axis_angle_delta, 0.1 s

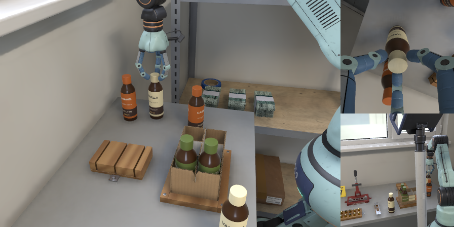R 521 -191 1013, 0 1 -100, 7 100 1, 34, tips 0 -25 146, 21 12 146, -22 13 146. Base. Camera 336 640 1399, 14 -83 -54, -99 -16 -1

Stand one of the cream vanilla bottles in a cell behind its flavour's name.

position: 0.0 0.0 -0.2; gripper: 2.8; thumb: 0.0 0.4 0.0; index: -0.3 -0.2 0.1; middle: 0.2 -0.1 0.1
base: 0.0 0.0 0.0
